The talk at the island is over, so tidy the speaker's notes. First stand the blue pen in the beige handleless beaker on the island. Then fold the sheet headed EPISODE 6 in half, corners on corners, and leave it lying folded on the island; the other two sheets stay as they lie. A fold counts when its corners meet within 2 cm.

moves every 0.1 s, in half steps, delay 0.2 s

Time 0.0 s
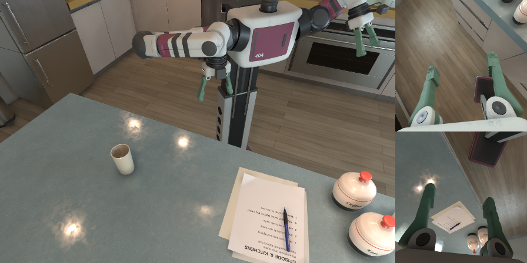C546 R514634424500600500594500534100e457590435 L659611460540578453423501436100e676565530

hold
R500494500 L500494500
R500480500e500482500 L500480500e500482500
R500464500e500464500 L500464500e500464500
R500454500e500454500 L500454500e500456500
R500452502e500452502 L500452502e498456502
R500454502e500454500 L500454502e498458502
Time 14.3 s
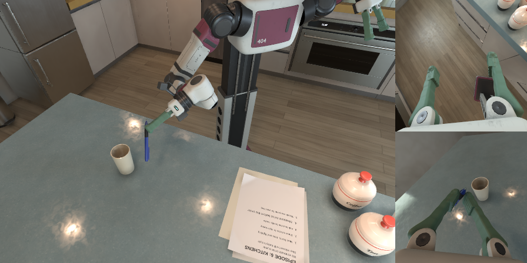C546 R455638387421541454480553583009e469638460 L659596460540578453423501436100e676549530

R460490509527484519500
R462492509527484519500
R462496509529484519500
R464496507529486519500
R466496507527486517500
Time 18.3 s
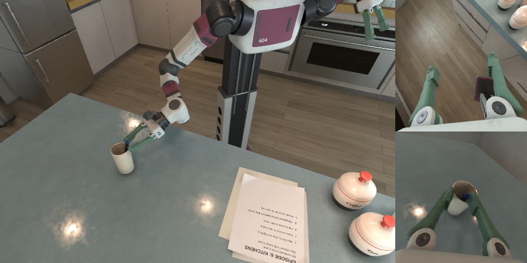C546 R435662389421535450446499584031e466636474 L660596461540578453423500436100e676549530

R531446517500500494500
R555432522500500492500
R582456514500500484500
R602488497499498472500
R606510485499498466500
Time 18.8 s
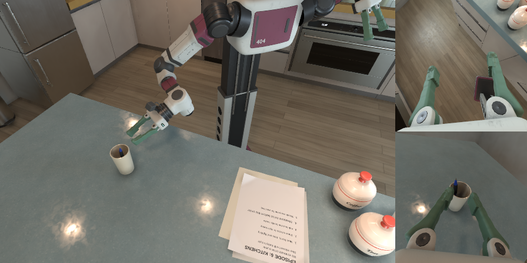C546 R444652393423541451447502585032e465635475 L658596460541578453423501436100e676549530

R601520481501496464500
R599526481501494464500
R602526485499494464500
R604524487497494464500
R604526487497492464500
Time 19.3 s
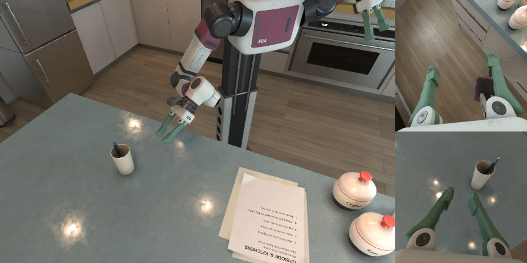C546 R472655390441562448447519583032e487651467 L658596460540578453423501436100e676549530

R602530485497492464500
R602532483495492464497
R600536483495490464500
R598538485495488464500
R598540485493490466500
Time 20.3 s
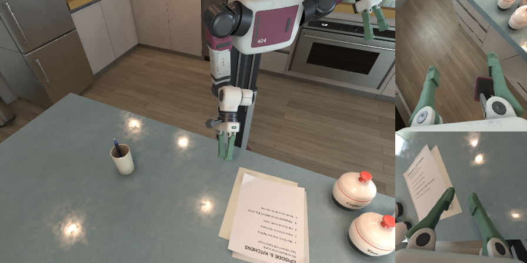C546 R527674382499577436459558571029e528658472 L659596461540578453423501436100e677550530

R524514497498496490500
hold
hold
hold
hold
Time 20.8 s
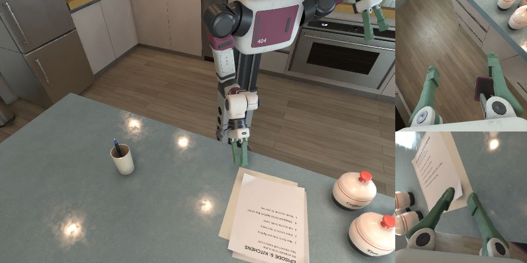C546 R537678380510575434464564568029e531657474 L659596460540578453423501436100e677550530

hold
R506518486
R509534474
R507534478
R504526488
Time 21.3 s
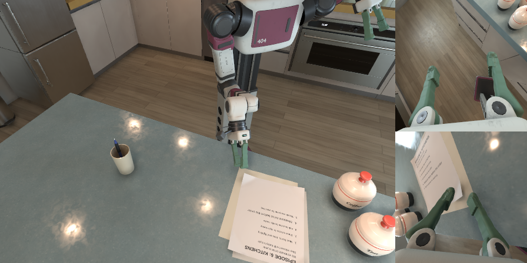C546 R537682378510575434464564568029e530657472 L659596461540578453423501436100e677550530

R502514496
hold
hold
hold
R506500490
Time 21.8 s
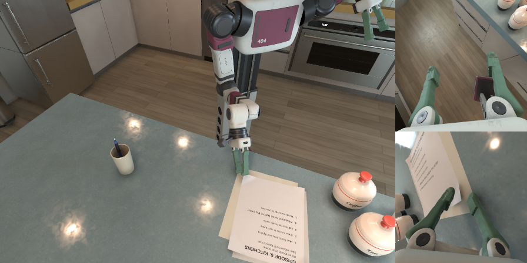C546 R538686376510575434464564568029e529658471 L659596461540578453423501436100e677550530

R509500480
R511500476
R511500478
R511500480
R509500482498500500489
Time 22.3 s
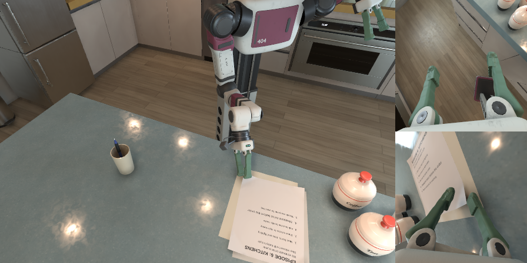C546 R540686371510575435464564568029e530657466 L659596460540578453423501436100e677550530

R504502494
R498502504500500500480
R496506508
R496508508500500500473
R496508506
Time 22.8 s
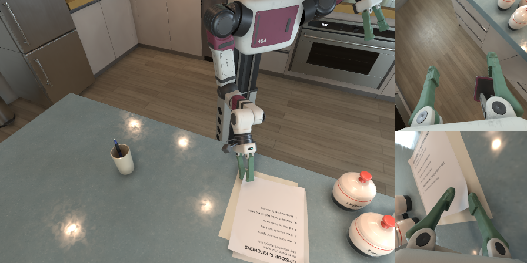C546 R541686370509575434464564568020e530657465 L659596460540578453423501436100e677550530

R496506504
hold
hold
R500500502
hold
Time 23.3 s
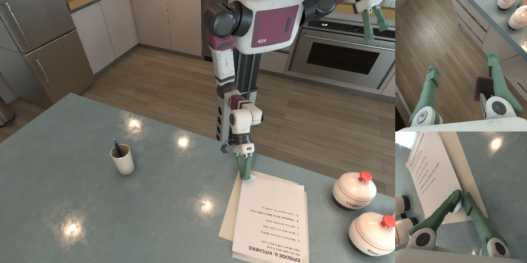C546 R541688371509575434464564568001e529657466 L659596460540578453423501436100e677550530

hold
hold
hold
hold
hold
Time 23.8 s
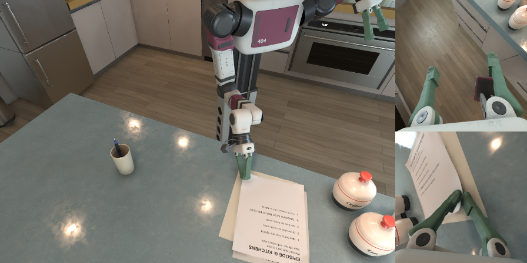C546 R541688371509575434464564568001e529657467 L659596460540578453423501436100e677550530

hold
hold
hold
hold
hold
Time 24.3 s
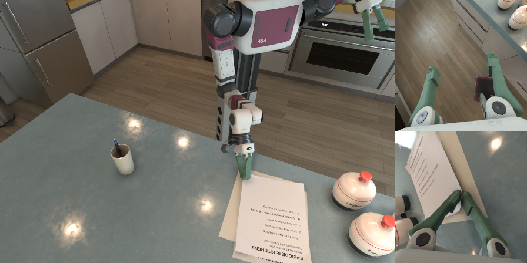C546 R541688371509575434464564568001e529657467 L659596460540578453423501436100e677550530

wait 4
R496478502
R488458504
R466466517500504500500
R441484532500508500500
R425496540500510500500
R423500540500510500500
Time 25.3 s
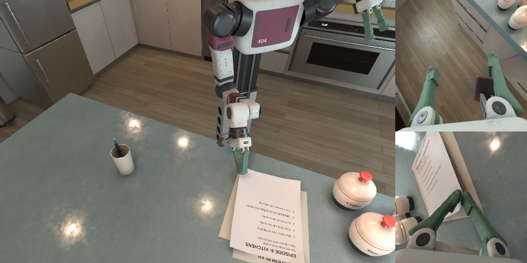C546 R534681375508575434466564569001e525658469 L659596460540579453423501436100e677550530

R423500538500510500500
R425500538500510500500
R425500538500510500500
R425500538500512500500
R425500538500512500500
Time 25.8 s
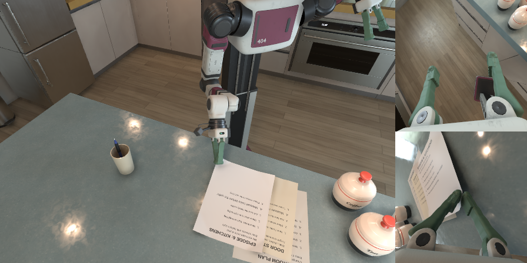C546 R513681385502574433472564571001e506657480 L659596460540578453423501436100e677550530

R425500538500510500500
R425500538500510500500
R423500538500510502500
R423500538500510502500
R427502538500510500500
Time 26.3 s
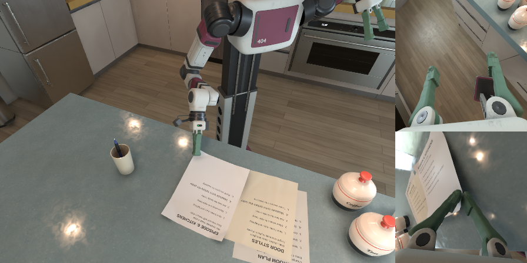C546 R492681396495575434480564574001e483646492 L659596460540578453423501436100e677550530

R433508534500510500500
R443514528500508500500
R466524517
R488530506500502502500
R500520500
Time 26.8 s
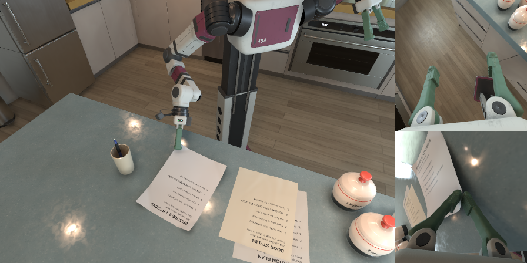C546 R476684404491575434485564575001e470633499 L658596461540578453423501436100e677550530

hold
hold
hold
hold
hold
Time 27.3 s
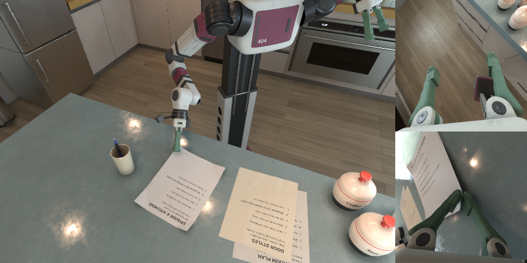C546 R476687404490575434485564575001e472635499 L659596460540578453423501436100e677550530

hold
hold
R500500500500500498513
R500498498500500498519
R500496496
R502492494
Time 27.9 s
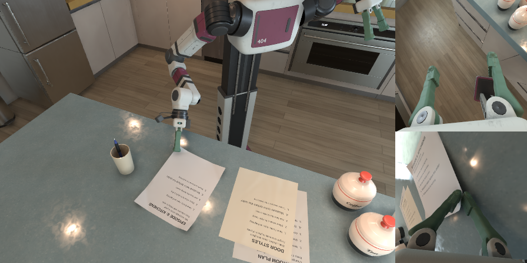C546 R476687404490575434485564575001e471635499 L659596460540578453423501436100e677550530

R502492494
R502492496
R504494514
R505494536500500500503
R507482542502502498500
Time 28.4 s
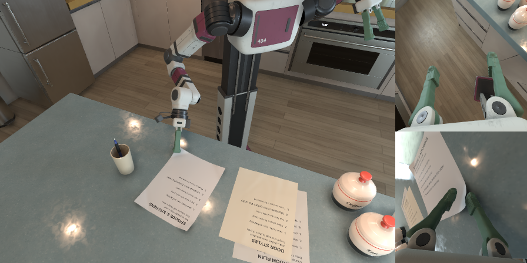C546 R476685403490575434485564575020e471634499 L659596460540578453423501436100e677550530

R507466534506504494514
R502448508510508490500
R501440480516512484530
R503454458519514479500
R504476444521514477533
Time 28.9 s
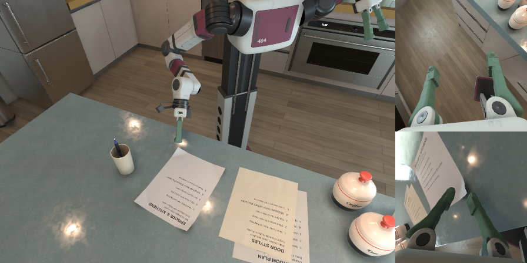C546 R478676410492578439493561579035e459621497 L659596461540578453423501436100e677550530

R508486436521516477500
R510488436519516477531
R510490438519516477500
R508494440519516477523
R508498440519516477500
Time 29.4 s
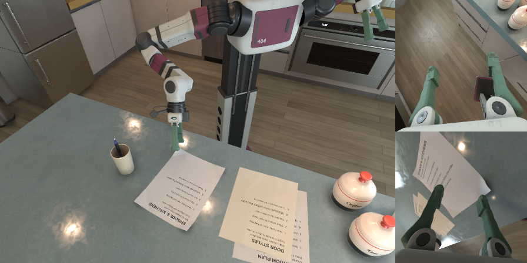C546 R480670394502590456516543589079e448605468 L658596460540578453423501436100e677550530

R510504440521516477507
R512508442521516477500
R514512444519514477500
R514512446519514477500
R515512450519514479500
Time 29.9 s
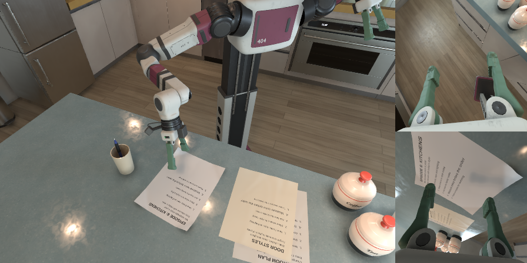C546 R482671377517595472537520591100e456615450 L658596460540578453423501436100e677550530

R513510460516512484500
R509508474510510488500
R504504488
hold
hold
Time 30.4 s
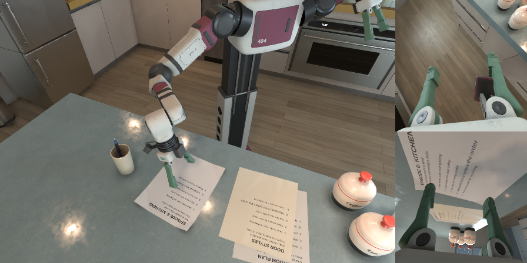C546 R486674366530594484548500588100e465622438 L659596460540578453423501436100e677550530

R498500500500500500500
hold
hold
R500522500
R500542500500502500500
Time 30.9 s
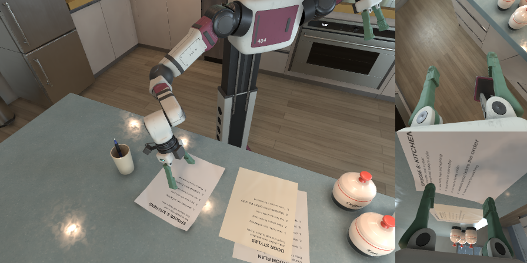C546 R485674366530594484548500588100e465622437 L659596460540578453423501436100e677550530

R500556500
R500562500
R500552500
R500538500
R500524500
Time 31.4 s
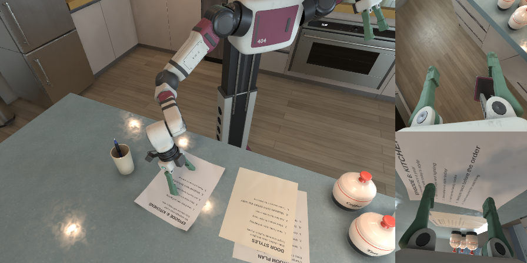C546 R485687366531594484549499587100e472630437 L659596460540578453423501436100e677550530

R500516500
hold
hold
hold
R498510500500502500493
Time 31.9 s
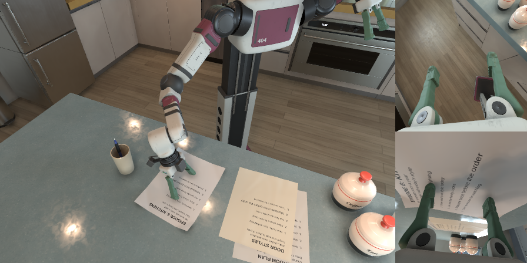C546 R486690366530594483549500587100e474631436 L659596461540578453423501436100e677550530

R498508500500502500490
R498506500500500500490
hold
R498508500500500502490
hold
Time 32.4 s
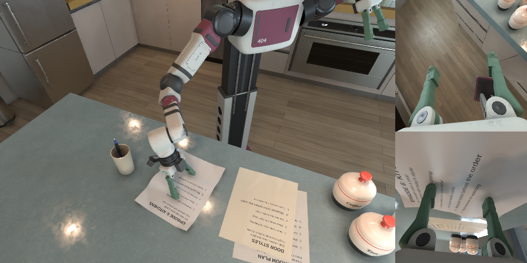C546 R486690366530594483549500587091e473631437 L659596461540578453423501436100e677550530

hold
R498510498500502500490
R498510498500502500490
R498510500500500500500
R496510500
